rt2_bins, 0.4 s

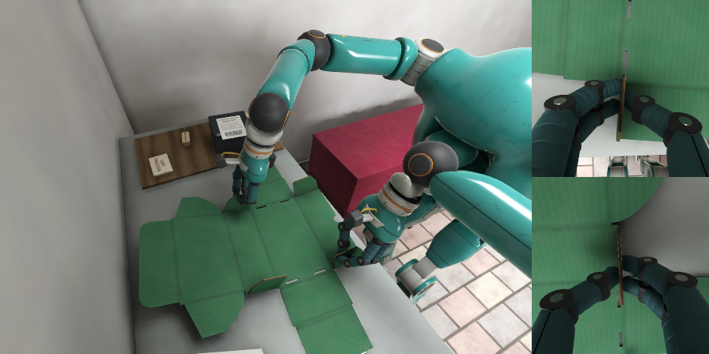R 662 -113 58, 25 -8 -96, -6 -100 6, 0, tips 0 -7 145, 12 7 147, -12 6 146. L 518 106 52, 40 -2 -92, -3 -100 1, 0, tips 0 8 145, 12 -5 146, -12 -6 147. Base. Camera 768 291 530, -27 -66 -70, -92 38 0

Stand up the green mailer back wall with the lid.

0 126 133 129 127 107 140 255 128 128 128 128 127 127 128 128 128 125 126 129 129 150 139 255 128 128 128 128 128 129 128 129 127 128 128 128
